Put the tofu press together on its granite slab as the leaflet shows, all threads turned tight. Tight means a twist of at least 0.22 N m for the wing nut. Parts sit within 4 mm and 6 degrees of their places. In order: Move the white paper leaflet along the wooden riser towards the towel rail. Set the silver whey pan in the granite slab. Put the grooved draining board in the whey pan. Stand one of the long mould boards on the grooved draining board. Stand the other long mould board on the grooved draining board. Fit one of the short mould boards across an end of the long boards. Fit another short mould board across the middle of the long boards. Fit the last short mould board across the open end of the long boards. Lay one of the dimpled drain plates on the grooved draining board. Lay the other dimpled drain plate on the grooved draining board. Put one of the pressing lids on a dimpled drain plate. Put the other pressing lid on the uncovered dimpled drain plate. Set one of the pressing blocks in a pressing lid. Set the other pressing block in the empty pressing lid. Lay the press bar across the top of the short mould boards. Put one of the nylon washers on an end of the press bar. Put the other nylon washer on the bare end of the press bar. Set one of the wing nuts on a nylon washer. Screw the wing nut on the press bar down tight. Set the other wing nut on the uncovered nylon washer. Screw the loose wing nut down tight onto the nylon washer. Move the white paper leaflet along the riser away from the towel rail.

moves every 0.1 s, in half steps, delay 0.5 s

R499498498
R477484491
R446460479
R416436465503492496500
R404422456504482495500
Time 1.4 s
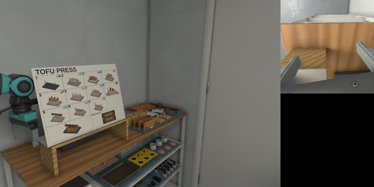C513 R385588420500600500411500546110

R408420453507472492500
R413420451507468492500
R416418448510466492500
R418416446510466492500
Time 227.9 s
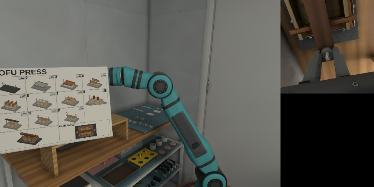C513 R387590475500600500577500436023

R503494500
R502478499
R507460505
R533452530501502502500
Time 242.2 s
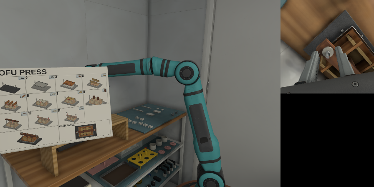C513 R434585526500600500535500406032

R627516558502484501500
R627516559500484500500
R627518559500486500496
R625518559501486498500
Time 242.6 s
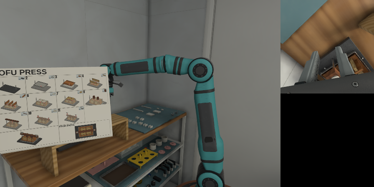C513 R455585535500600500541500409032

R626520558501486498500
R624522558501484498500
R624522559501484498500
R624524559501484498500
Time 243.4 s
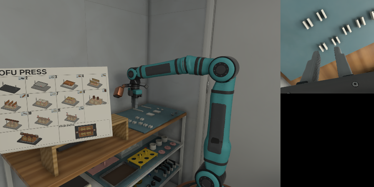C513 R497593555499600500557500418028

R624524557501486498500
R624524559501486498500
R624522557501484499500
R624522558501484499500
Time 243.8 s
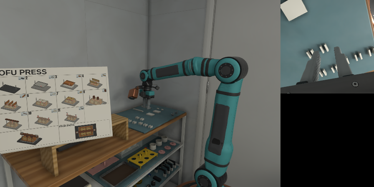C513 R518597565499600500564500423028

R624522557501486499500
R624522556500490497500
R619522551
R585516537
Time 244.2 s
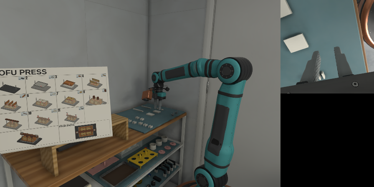C513 R539601575499600500571501429028

R545508519
hold
R503498500502500499500
hold
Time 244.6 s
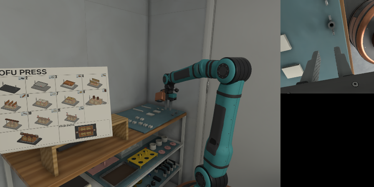C513 R559605584499600499576500435028

hold
R499518498
R499540498500498500500
R499550498
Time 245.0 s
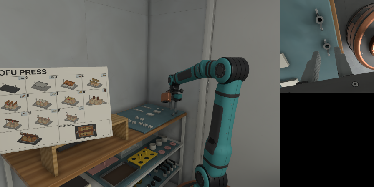C513 R565607587500600500576500435028

R502544499
R502530499
R502520499
hold
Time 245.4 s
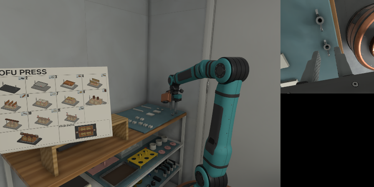C513 R565609587500600500576500435028

hold
hold
R500498497500500500472
hold
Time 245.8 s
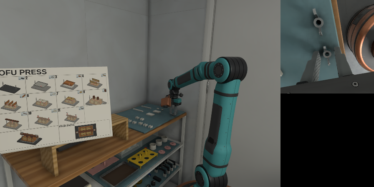C513 R565616587500600500576500435028

hold
hold
hold
hold
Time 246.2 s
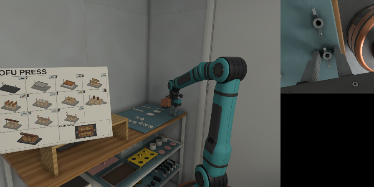C513 R565617587500600500576500435018

hold
hold
R499500496
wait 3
R499486498
R493472495
R462458474
R427452451500498500500
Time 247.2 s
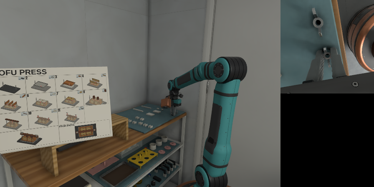C513 R565617587500600500576500435015

R398454432503494500500
R386460424501492502500
R382466421501490502500
R381466421498490501500
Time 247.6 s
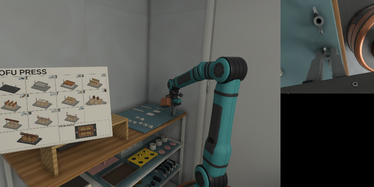C513 R564614586500600500576500435015

R382468423498488501500
R380468423498488501500
R381468424498488501500
R381466423498490501500
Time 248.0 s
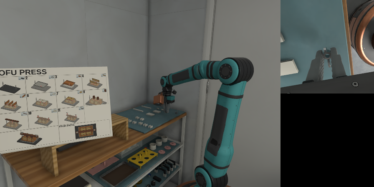C513 R546607574500600501578500438015

R380466423500490503500
R381466424499490503500
R382466422499488503500
R381466424498488501500
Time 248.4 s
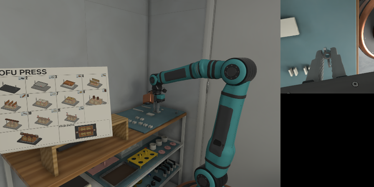C513 R526601562501600501582500443015

R380468423498488501500
R381468424498488501500
R380466423498488501500
R381466424498490501500
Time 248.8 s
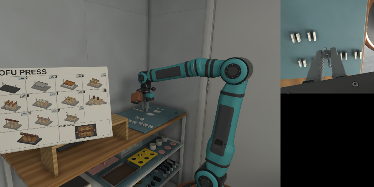C513 R508597551500600501585500447015

R382468424498490501500
R381468423499490503500
R380468423499488503500
R380468424499488503500
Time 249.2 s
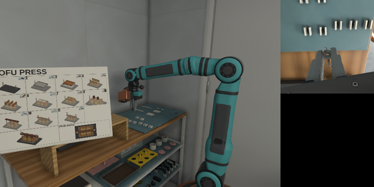C513 R485591536501600501589500454015

R381470424500488500500
R381470425500490500500
R382470423500490500500
R382472424498490501500
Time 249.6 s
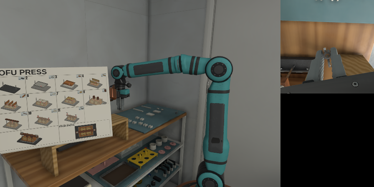C513 R465585524500600501591500459015

R382474425499488503500
R382476426499488503500
R382476426499488503500
R383478424500490500500
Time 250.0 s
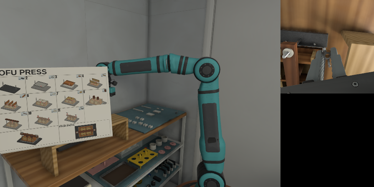C513 R445580511501600501594500465015

R382484425500490500500
R383490423500490500500
R382498424499490502500
R386508426498490500500
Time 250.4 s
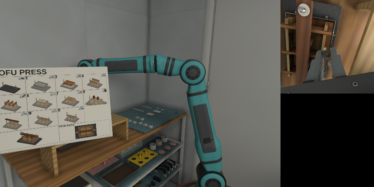C513 R427577500500600501596500471015

R396530434500492502500
R414550445500494500500
R448544464
R476524482
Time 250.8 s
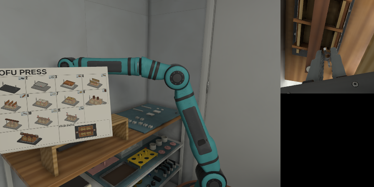C513 R404575485500600501597500477015

hold
hold
hold
hold
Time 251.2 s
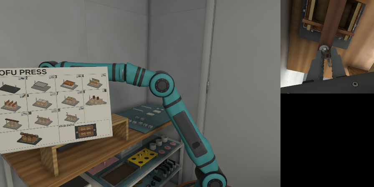C513 R388582475501600501598499481015

hold
R504496501
R505496503
hold
R504496501
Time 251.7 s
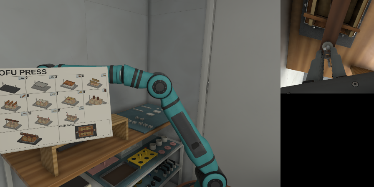C513 R387583474500600500598500481015

hold
hold
R504498499
R504502499498500500500
R506508499
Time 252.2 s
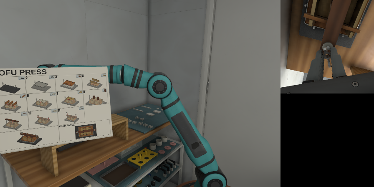C513 R387582475500600500598500481015

R504510501
R504512501
R502510500
R504510499
R504508499
R504508499
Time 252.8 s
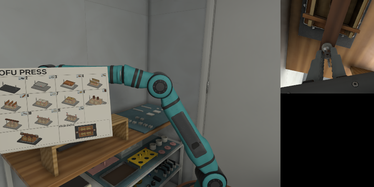C513 R387584475500600500598500481015

R502506500
hold
hold
R504500499500500502529
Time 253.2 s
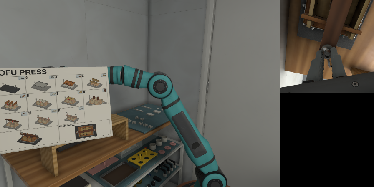C513 R387586475500600500598500481015

hold
hold
hold
R498490498
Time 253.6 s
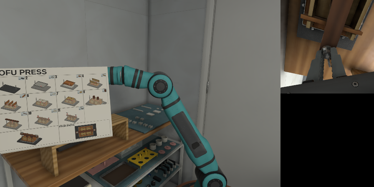C513 R387587475500600499598500481015

R493482493
R480478481502498500500
R469484465502494500500
R459492465502490500500
